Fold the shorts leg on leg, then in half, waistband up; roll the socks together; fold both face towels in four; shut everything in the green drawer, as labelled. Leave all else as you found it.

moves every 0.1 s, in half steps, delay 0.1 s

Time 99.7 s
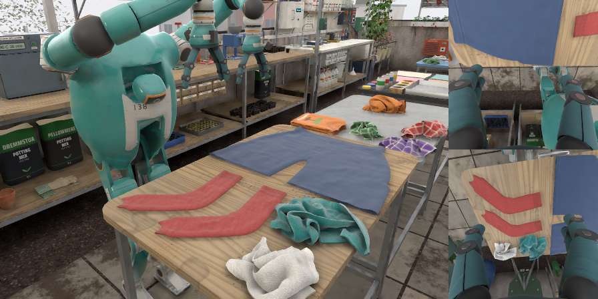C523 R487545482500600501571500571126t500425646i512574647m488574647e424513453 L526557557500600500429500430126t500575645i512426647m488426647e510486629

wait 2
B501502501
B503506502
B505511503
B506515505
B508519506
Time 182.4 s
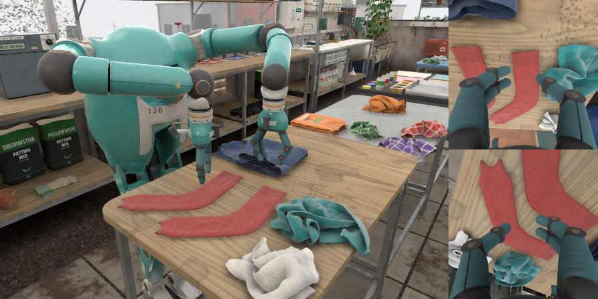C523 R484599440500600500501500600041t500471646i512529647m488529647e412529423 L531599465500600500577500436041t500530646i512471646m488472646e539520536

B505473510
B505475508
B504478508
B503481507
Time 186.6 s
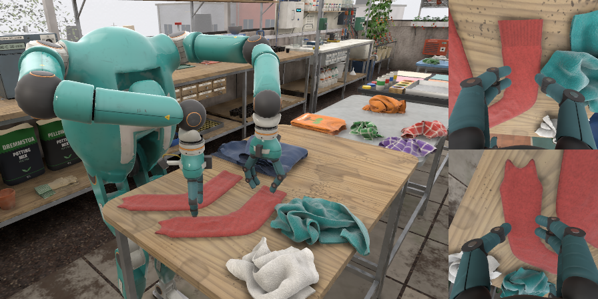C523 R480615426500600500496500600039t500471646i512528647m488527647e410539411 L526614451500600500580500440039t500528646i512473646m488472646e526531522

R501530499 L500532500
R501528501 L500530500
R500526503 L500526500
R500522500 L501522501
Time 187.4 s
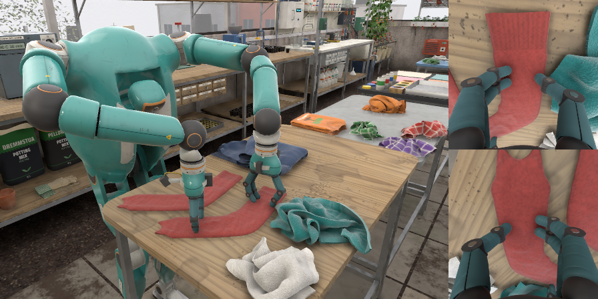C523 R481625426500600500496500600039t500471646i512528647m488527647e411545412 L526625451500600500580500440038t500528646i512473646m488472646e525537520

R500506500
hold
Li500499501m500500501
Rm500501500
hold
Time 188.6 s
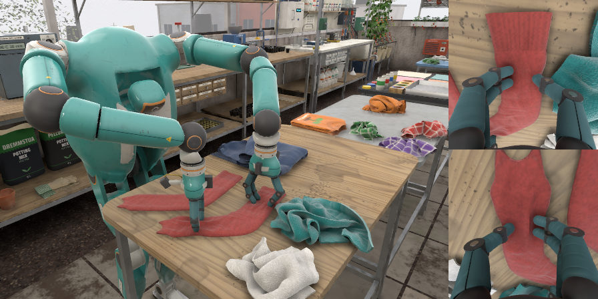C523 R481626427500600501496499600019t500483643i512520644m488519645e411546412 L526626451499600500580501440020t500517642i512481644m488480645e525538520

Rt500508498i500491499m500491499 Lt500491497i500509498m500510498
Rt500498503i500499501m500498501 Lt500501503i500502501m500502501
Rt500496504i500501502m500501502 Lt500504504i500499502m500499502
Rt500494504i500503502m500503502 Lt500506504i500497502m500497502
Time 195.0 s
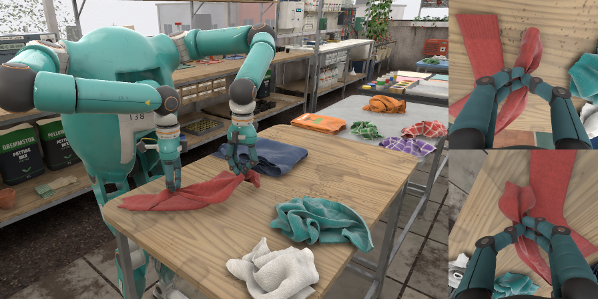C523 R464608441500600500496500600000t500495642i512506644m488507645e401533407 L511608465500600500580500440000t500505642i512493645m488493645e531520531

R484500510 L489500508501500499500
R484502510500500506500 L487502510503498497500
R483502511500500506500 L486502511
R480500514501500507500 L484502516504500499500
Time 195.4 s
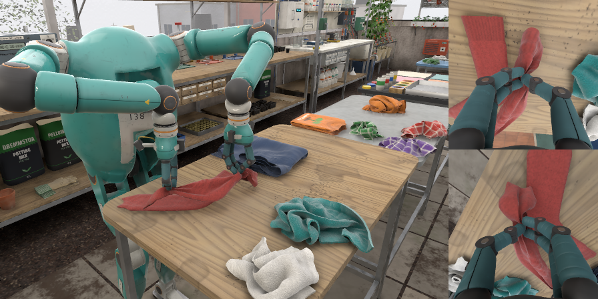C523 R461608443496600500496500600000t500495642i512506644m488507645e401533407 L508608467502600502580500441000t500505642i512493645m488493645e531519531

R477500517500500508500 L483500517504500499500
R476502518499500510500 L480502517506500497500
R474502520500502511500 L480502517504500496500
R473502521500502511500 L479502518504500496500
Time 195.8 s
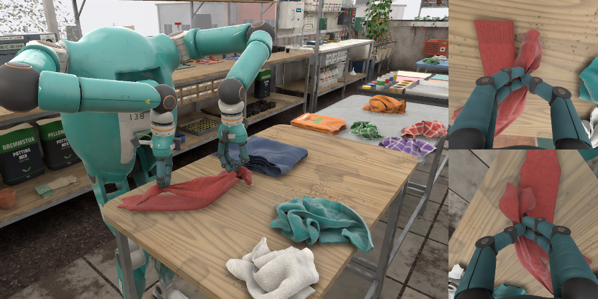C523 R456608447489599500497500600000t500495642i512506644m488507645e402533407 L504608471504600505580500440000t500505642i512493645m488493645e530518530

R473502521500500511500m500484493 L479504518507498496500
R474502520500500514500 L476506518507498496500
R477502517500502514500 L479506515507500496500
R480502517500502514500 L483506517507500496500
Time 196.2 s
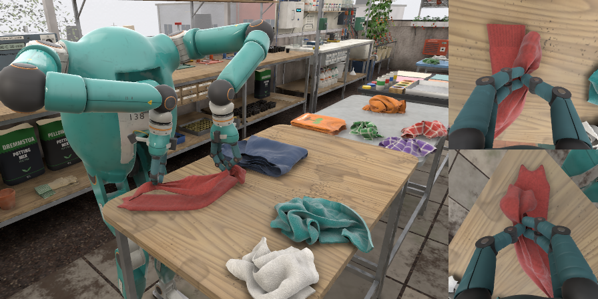C523 R450608452480598500497500600000t500495642i512506644m488506645e405533408 L499609475507599510581500441000t500505642i512493645m488493645e529518528

R484504513500500514500 L487506513507498496500
R490504510500500514500 L489508508506498494500
R496506504499502510500t500517491 L490512507
R500510503 L491518506
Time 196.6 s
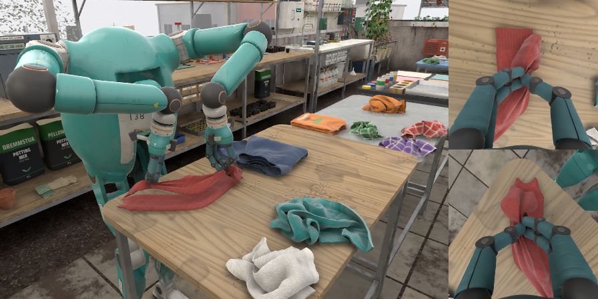C523 R447609454471596499498500600000t500495642i512506644m488506645e408534410 L497611477510599514581500442000t500505642i512493645m488493645e527518525

R500518503m500484492 L493522504
R501526501i500486494 L496524504501498501500
R501528501500502497500i500485493 L497526503
R503528503t500517490 L497524503
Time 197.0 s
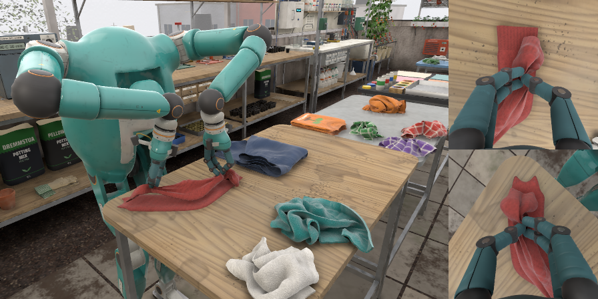C523 R448614454471596500499500600000t500495642i512506645m488507645e409538410 L496616478510598514582500442000t500505642i512493645m488493645e527522524

R503528503500500497500m500483492 L497522503
R503526503500500497500 L499520501
R503522503 L500518500
R504520501500500497500 L500516500
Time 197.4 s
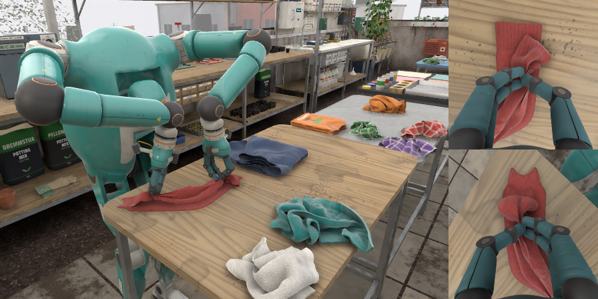C523 R448620455473596500499500600000t500495642i512506645m488506646e409541411 L495621479510598514582501442000t500505642i512493645m488493645e527525523

R503518500 L500514500500498500500
R501514501e501502501 L500512500
R501508501e503498500
hold
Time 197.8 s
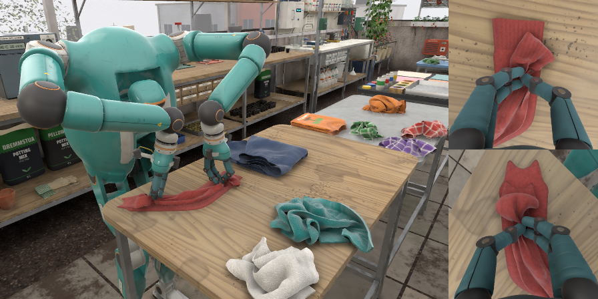C523 R449623455474596500499500600000t500495642i512506645m488506646e410542411 L495623479509598515582501443000t500505642i512493645m488493645e527526523

R500500500500502500500
hold
hold
hold
R500502500500500497500
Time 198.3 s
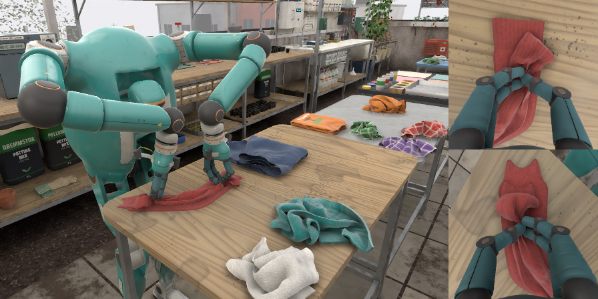C523 R449623455474597500500500600000t500495642i512506645m488506646e410542411 L495623479509599514582501443000t500505642i512493645m488493645e527526523

Rt500514492i500488494m500486493 L499502501497500500500t500486493i500512494m500513494
R497502500501500496500t500504498i500496498m500495497 Lt500491496i500508496m500509496
R497502500500500494500t500493502i500506501m500505500 L500502500499500501500t500502501i500499500m500499500e501494501
R500500500500500494500t500489503i500509502m500508501 L500500500499500501500t500510503i500493501m500493501
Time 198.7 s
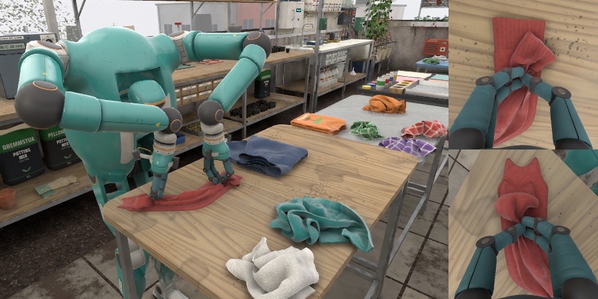C523 R449623455477597500500500600000t500494643i512507645m488507645e408542410 L495623479509599513582500443000t500505642i512493645m488492645e527526523

R500500500t500488503i500509502m500508501 L500500500497500503500t500512504i500491502m500492502
R500500500499500496500t500491502i500508501m500508501 Lt500513503i500490502m500490502
R500502500500500494500 L500502503497500500500t500507501i500494501m500494501
R499502499500500494500t500496500i500505500m500505500 L500500503496500501500t500505500i500495500m500495500
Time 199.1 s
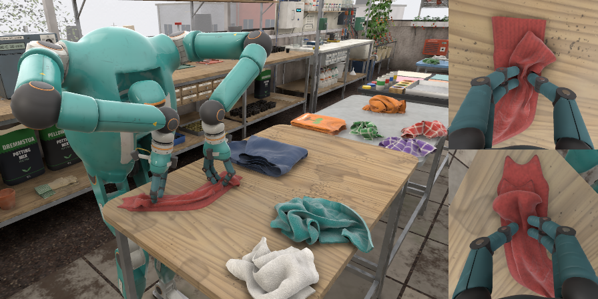C523 R449623455480598500500500600017t500482646i512517646m488516647e407542409 L495623479508599511582500443018t500519646i512484647m488483647e528526524

R497500500500500494500t500496500m500504500 L499500501i500496500m500497500
R497500500500500494500t500495500i500505500m500505500 L499502501497500503500t500504500i500495500m500495500
R500502500500500494500
R499502501500500494500t500495500i500505500m500506500 L501500501497500503500t500505500i500494500m500494500
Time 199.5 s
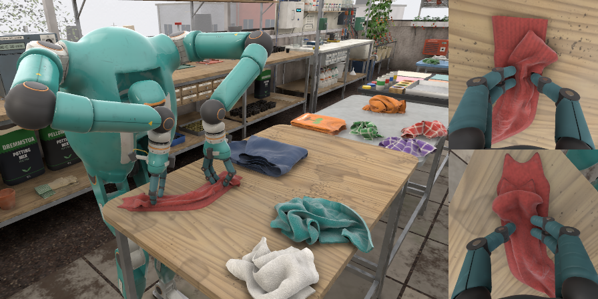C523 R449624455485599500500500600027t500477646i512521646m488521647e405542409 L495624479506599509582500443027t500522646i512479646m488479647e529526526

R497500500500500494500m500504500 Li500496500m500496500
R499500499500500494500t500494500i500506500m500506500 L500500503496500501500t500506500i500494500m500494500
R499500499500500494500t500497500i500504500m500503500 Lt500504500i500497500m500496500
R497498500500500494500t500495500i500506500m500505500 L501500501497500503500t500505500i500495500m500494500
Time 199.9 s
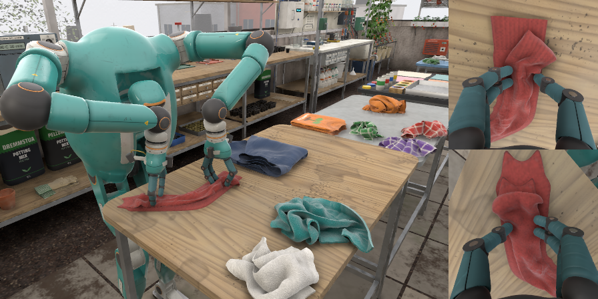C523 R448624455489599500500500600038t500472646i512527647m488527647e402542408 L495623480505600507582500443038t500528646i512473647m488474647e530526527

R497498500500500494500i500504500 L501498501m500496500
R497494500500500494500t500497500m500504500 L501494504499500501500t500503500i500496500m500497500
R494490500t500498500i500502500 L501490504496500501500t500502500m500498500
R492484500500500497500 L503482503
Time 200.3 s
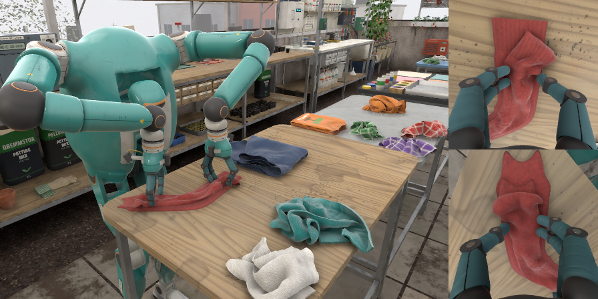C523 R447622455493600500500500600045t500468646i512531647m488531647e400542407 L495622480503600504582500443045t500532646i512469647m488470647e531525530

R490478499501500496500t500499500m500501500 L504478504499500501500t500501500i500499500
R489474497501500496500 L504474504499500501500m500499500
R487470499500500497500t500499500i500501500m500501500 L506472506499500501500t500501500i500499500m500499500
R487468499500500497500 L506468506499500501500
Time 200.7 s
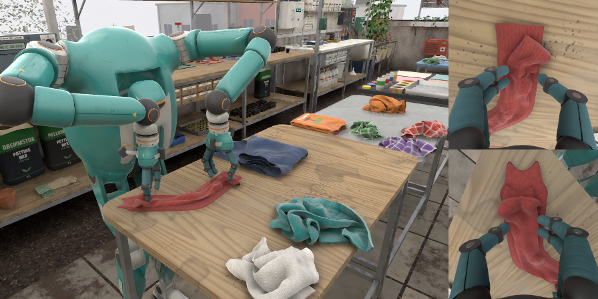C523 R445617455496600500500500600047t500468646i512531647m488531647e396538405 L496617481502600503582500443047t500532646i512469647m488469647e532521533

R489468500500500497500t500499500 L504468507497500503500t500501500m500499500
R487468499500500497500 L506466506
R487466499t500499500i500501500m500501500 L506466506499500501500t500501500i500499500m500499500
R487468499500500497500 L506468506
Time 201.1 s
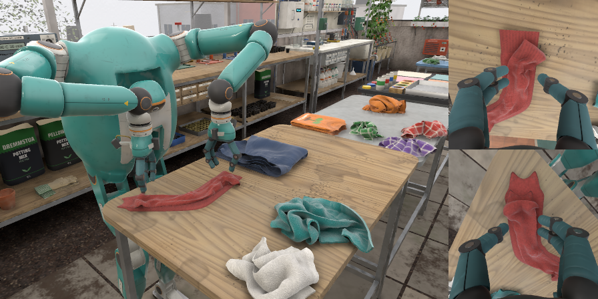C523 R442609455498600500500500600048t500467646i512532647m488532647e392533404 L497609482501600501582500443048t500533646i512468647m488468647e534517538

R487468499 L506468506499500501500
R487468499 L506466506
R487470499499500499500 L504470507499500501500e500476517
R492482500 L503482503
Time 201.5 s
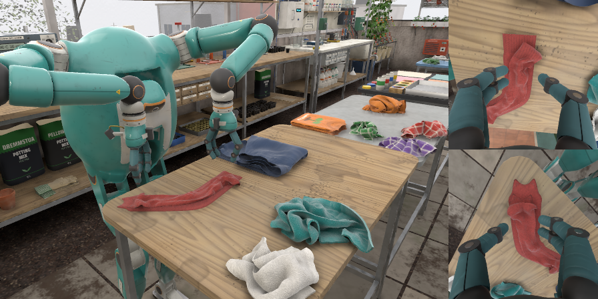C523 R440602454500600500500500600049t500466646i512533647m488533647e388528404 L498602484500600500582500443049t500534646i512468647m488468647e534512542

hold
hold
hold
B499501500
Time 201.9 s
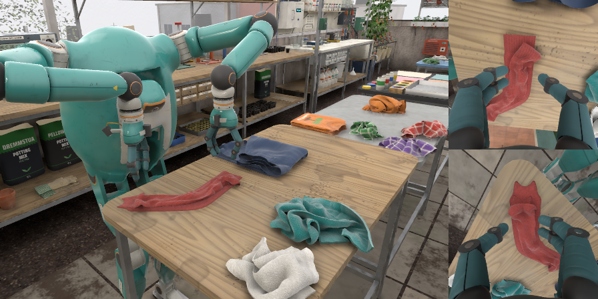C523 R439602454500600500500500600049t500466646i512533647m488533647e388528404 L498602484500600500582500443049t500534646i512468647m488468647e534512542

B491504500
B478509501
B468513501
B467513501
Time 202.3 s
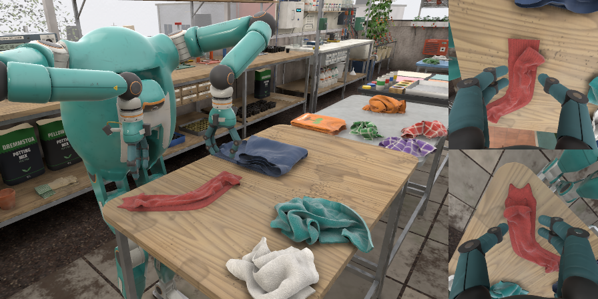C523 R436602462500600500499500600049t500466646i512533647m488533647e384528412 L495602492500600500582500443049t500534646i512468647m488468647e531512550

B477509500
hold
R506504489503500500500
hold
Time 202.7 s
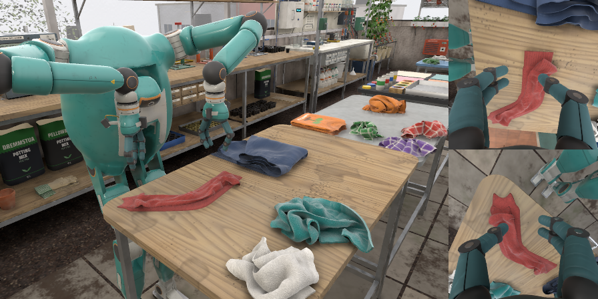C523 R433602469500600500499500600049t500466646i512533647m488533647e382528418 L492602498500600500582500443049t500534646i512467647m488468647e528512557

hold
hold
hold
hold
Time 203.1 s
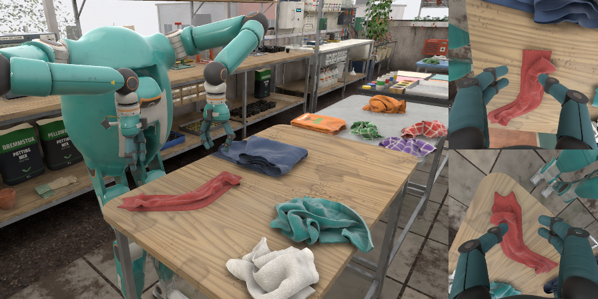C523 R434601468500600500499500600049t500466646i512533647m488533647e382528417 L492601498500600500582500443049t500534646i512467647m488468647e528512556

R500502497500504500500 L504500499
R499502499500508500500 L504498501500502500500
R497502497500510500500 L506496503500504500500
R497504497500510500500i500499500m500499500 L508496503500504500500
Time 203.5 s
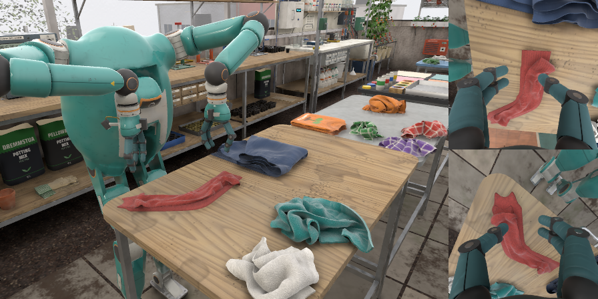C523 R433602468500600500504500600049t500466646i512533647m488533647e381528417 L493601498500600500581500442049t500534646i512467647m488468647e528512557

R497504497501512499500 L510498501500504500500
R496504496501514499500t500501500 L508498503500504500500
R496506496500516500500 L508496503500504500500
R496506496500518500500 L511496503500504500500
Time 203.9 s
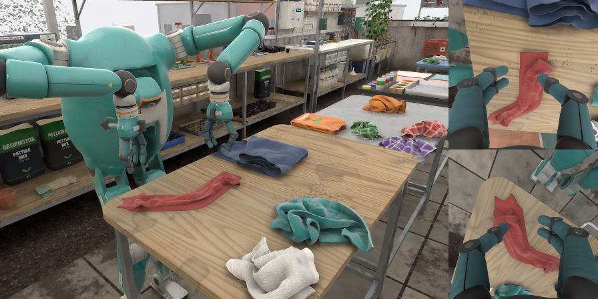C523 R433603467501600501515499599048t500467646i512532647m488532647e379529417 L495600499500600500580500440049t500534646i512467647m488468647e529511559

R496506493500520500500t500504499i500497499m500497499 L514496503500506500500
R496508493500522500500t500501500i500499500m500499500 L516496504500506500500
R496508493501524499500t500504500i500497500m500497500 L516494504500506500500
R493508493501526499500t500501500m500499500 L517494506500508500500
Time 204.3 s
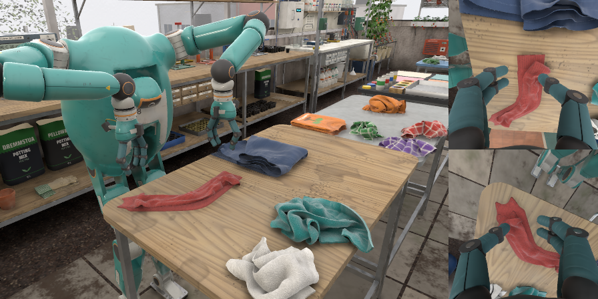C523 R432605466501600501531499595044t500469645i512530646m488530646e377530417 L499599499500600500577500436049t500534646i512467647m488468647e530511561

R493510493501528499500t500504499i500497500m500497500 L518494507500508500500
R492512491500530500500t500501500i500499500m500499500 L520494506500508500500
R493510490500532500500t500503500i500498500m500498500 L523492506500510500500
R493510490501532499500t500499500i500500501m500501500 L523492506500510500500
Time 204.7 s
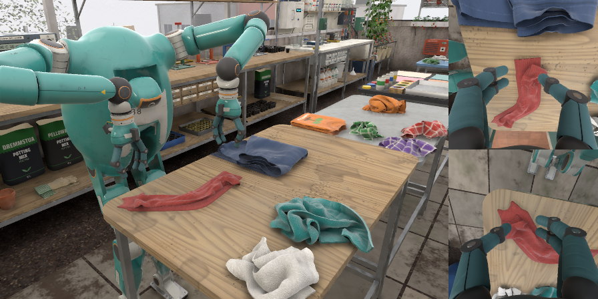C523 R430607464502600501552498585039t500472645i512528646m488528646e374532417 L503598501500600500572500431049t500534646i512467647m488468647e530511565

R493512490501534499500t500503500i500497500m500497500 L523492506500510500500
R490512490501534499500t500501500i500498500m500498500 L524492507500510500500
R492512489501536499500t500504499i500497499m500497499 L524492507500510500500
R493512490501536499500t500501500i500499500m500498500 L523494509500510500500
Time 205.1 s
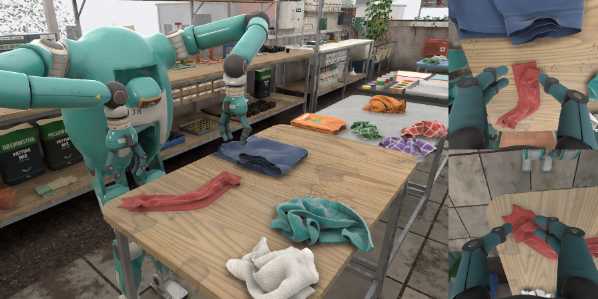C523 R428609462503600501572497569035t500474645i512526646m488526646e369534416 L508596502500600500567500426049t500534646i512467647m488468647e531510569

R493512490500534500500t500503500i500498500 L524494507501510499500
R492512491500534500500t500500501m500498501 L523492506501510499500
R492512491501534499500t500503500i500497500m500498500e486500500 L523492506500508500500
R493510490501530499500t500500501i500499500m500498500 L521492507500508500500
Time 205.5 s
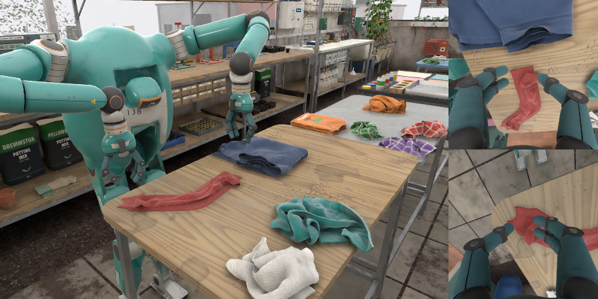C523 R426612460504600501588496547031t500476645i512524646m488524647e366535417 L513595503500600500561500421049t500534646i512467647m488468647e531510572

R494508491500528500500t500503500i500498500 L518494507500508500500
R493508493500528500500t500501500i500499500m500500501 L518494504500508500500
R493510493501524499500t500499500m500499500 L517494503500506500500
R494508494501522499500t500499500m500500501 L516494504500506500500
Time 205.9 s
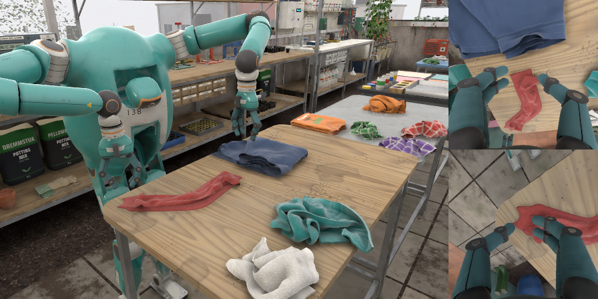C523 R425614458504600501596496528029t500477645i512522646m488524647e364536417 L518593504500600500557500418049t500534646i512467647m488468647e532510574

R496506496500520500500m500498500 L513496504500506500500
R497506494500518500500t500501500m500499500 L513498504500506500500
R497506494501516499500i500499500m500498499 L511498503500504500500
R496506496501514499500 L508496503500504500500
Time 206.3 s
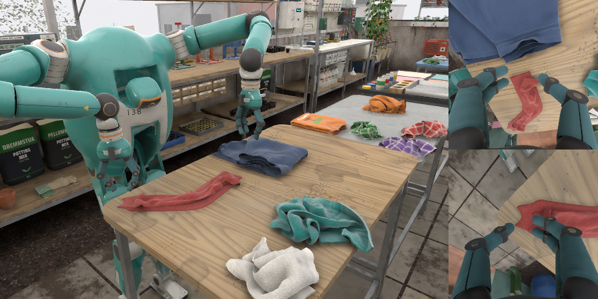C523 R424615457505600501599495514028t500477645i512522646m488522647e362537417 L520592505500600500553500415049t500534646i512467647m488468647e532510576

R496504496500512500500 L508496503
R497504497500512500500 L508498503500502500500
R500504497500510500500 L507498501500504500500
R499502499500508500500 L504498501
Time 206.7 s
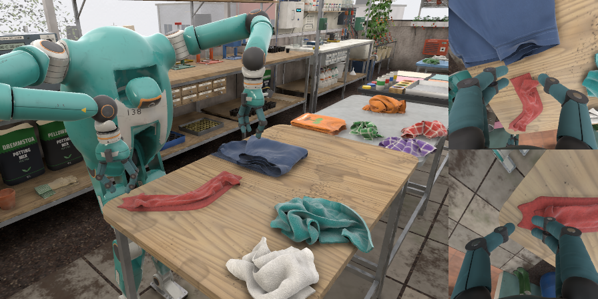C523 R424616456505600501600495506027t500477645i512522646m488521646e361537417 L522592506500600500551500414049t500534646i512467647m488468647e532510577

R499500499
L500500500
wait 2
R500504500
R501506501
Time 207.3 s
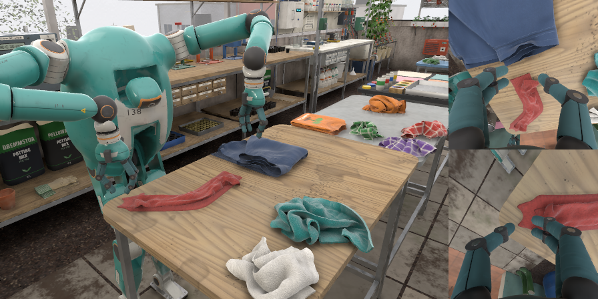C523 R423616456505600500600495504027t500477645i512522646m488521646e361537417 L522592506500600500551500414049t500534646i512467647m488468647e532510577

R503508500
R504512499
R506516500
R506516500
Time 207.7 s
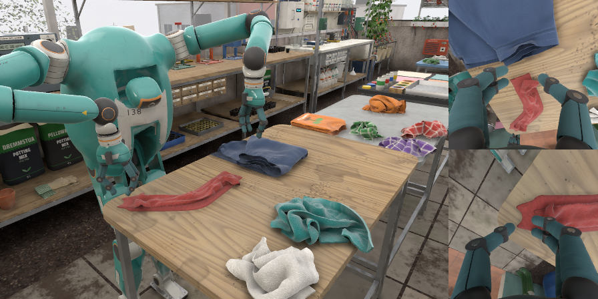C523 R424619456505600501600495504027t500477645i512522646m488521646e362539417 L522592506500600500551500414049t500534646i512467647m488468647e532510577

R506518500
R506520500
R506520500
R506518500
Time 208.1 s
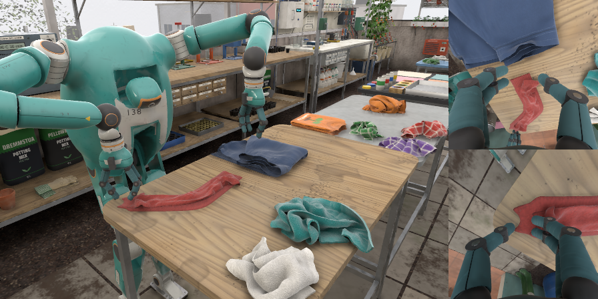C523 R425623456505600500600495504027t500477645i512522646m488521646e363542417 L522592506500600500551500414049t500534646i512467647m488468647e532510577

R506516500
R506512500
R503508500
R503508500t500501500m500500501
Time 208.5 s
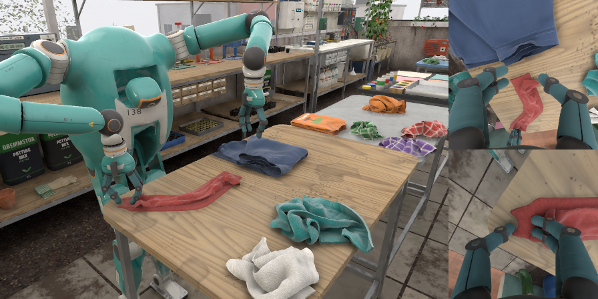C523 R426625456505600500600495504027t500477645i512521646m488521646e364544417 L522592506500600500551500414049t500534646i512467647m488468647e532510577

R503510500
hold
Ri500501501
hold
Rt500503500i500499501m500499500
R503508500500500497500t500504499i500498500m500497499
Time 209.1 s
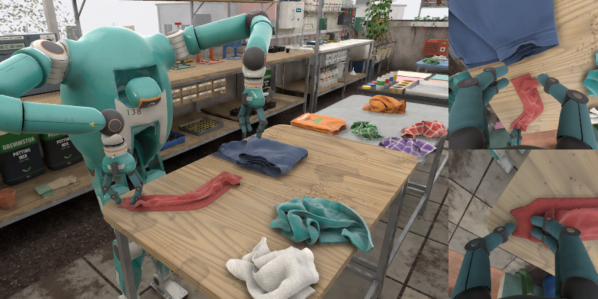C523 R427625456504600500600496504026t500477645i512520646m488520646e365544417 L522592506500600500551500414049t500534646i512467647m488468647e532510577

R506508500t500510497i500494498m500493498
R506508500t500517494i500489496m500487496
R506508500t500517493i500488496m500487496
R503504500t500517493i500486496m500486495
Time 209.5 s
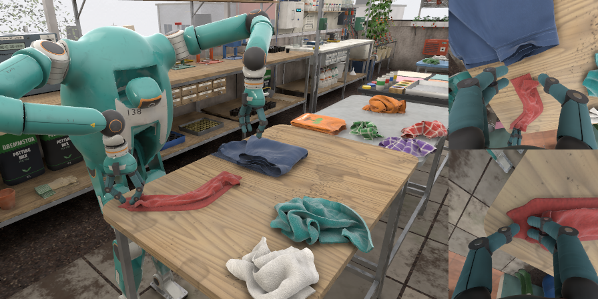C523 R428626456506600500600494504002t500492640i512511643m488509643e365545417 L522592506500600500551500414049t500534646i512467647m488468647e532510577

R503502500t500513495i500488497m500488496
Ri500491498m500491497
R503500500t500506498i500493498m500493498
R504502499t500505499i500494499m500494499
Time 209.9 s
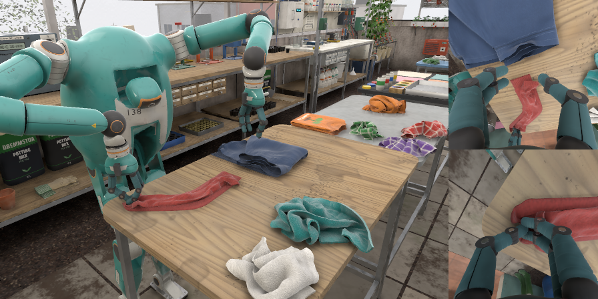C523 R429626456506600500600494504000t500499638i512504642m488502642e366545417 L522592506500600500551500414049t500534646i512467647m488468647e532510577

R506502500t500506498i500493498
Rt500507497i500493498m500493498
R503504500t500509496i500491497m500492497
R503504500500500503500t500511494i500490496m500490495
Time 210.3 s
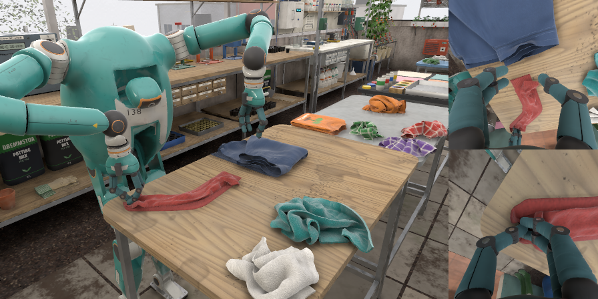C523 R429626456505600500600495504000t500498640i512503642m488501643e367545417 L522592506500600500551500414049t500534646i512467647m488468647e532510577

Rt500512494i500490496m500490495
R500506500t500513493i500489495m500490495
hold
Rm500489495
hold
Rt500513493
Ri500489495m500489494
hold
R500506500
R500504500
R500500500500500503500
